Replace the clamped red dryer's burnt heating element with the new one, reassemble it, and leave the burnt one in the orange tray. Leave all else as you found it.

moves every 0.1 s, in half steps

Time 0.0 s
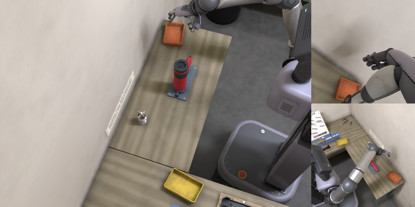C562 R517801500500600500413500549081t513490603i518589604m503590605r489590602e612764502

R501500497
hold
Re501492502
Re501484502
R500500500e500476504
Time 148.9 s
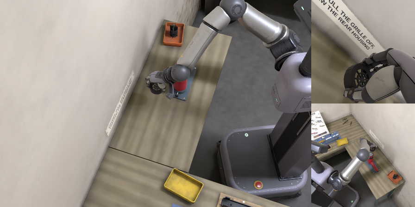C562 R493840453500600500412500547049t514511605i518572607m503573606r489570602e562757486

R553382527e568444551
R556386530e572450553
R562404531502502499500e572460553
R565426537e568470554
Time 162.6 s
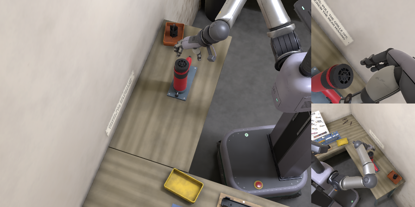C562 R523807467499600501405499530072t513497604i517579607m503584605r489584602e587761523

R472552504479534512500i500503498e478526506
R480554502483530510500i500503498e480520502
R486556499487526510500i500503498
R491552496492516507500t500504501i500506498m500499500
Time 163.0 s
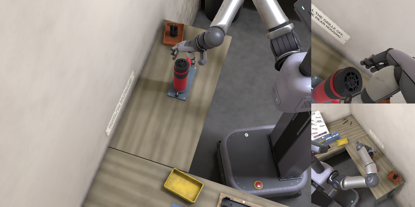C562 R518817467493599491412498547071t513497604i517579607m503582605r489583603e583764524

R494542494t500510501i500503499m500497500
R498526497498502501500t500499500i500503498m500499500
Rm500501500
Ri500504498m500501500
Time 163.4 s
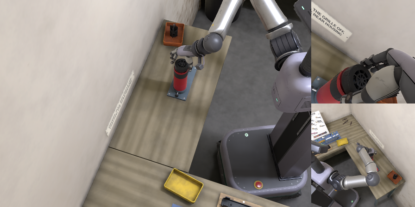C562 R517823467491599489414497550068t513499605i517579607m503581605r489583603e581765523

hold
Ri501504498
R501498497t500504500m500496500r500496500
Rt500505500i500508498m500495500
Rt500505500i500508498m500495500r500496500
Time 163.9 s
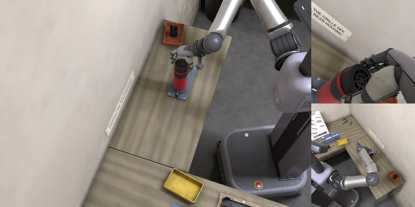C562 R517823467491599489414497550067t513500605i518581607m503578605r489580602e581765523

Rt500505500m500495500r500496500
Rt500505500m500495500r500496500
Rt500505500m500495500r500496500
Rt500504500m500495500r500496500
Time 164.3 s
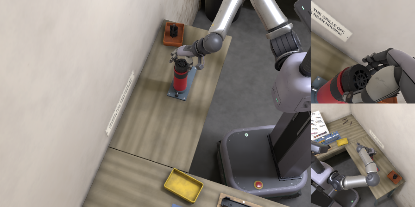C562 R517823467491599489414497550061t513506605i518587605m503573605r489574602e581765523

Rt499500500m500499500r500499500
Rt500513499i500493502m500496499r500501500
Rt501526496i500485503m500493499
R501498497t502534492i499480503m501489498
R499492498505500497500t502531493m501487498
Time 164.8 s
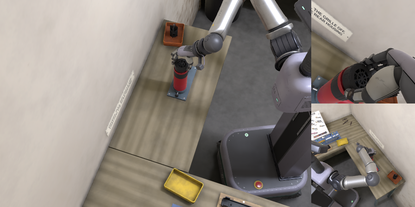C562 R518823467491599489413498550050t514512604i517575608m503575605r489575602e581765523

R494486497509500492500t502531492i500488500m501481497r500497500
R491478496516500488500t501531492
R491474492519500485500t501531491i500487499m501480496r500497500
R496480493
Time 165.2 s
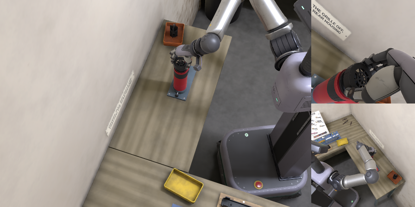C562 R516820467497600497413499550049t514512605i518573608m503575606r489572602e579762519

R499488494508500493500
Rr500495499
hold
hold
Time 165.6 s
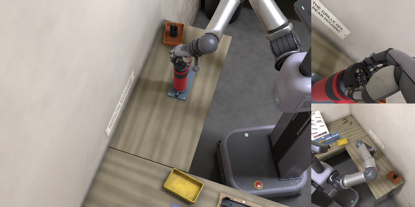C562 R516818466500600500413500550049t515512605i518573607m503575605r489571602e578760517

hold
hold
R502506496t499532491r501497500
R506512494
R506516494
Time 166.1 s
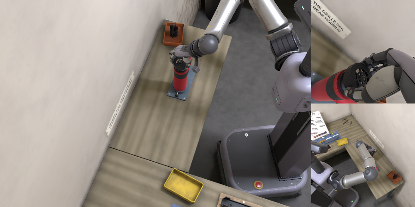C562 R517819466500600500413500550049t514512605i518573607m503575605r490571602e578760517

R502516496
R501516497500494500500
R502514499500488500500
R502508496500484500500
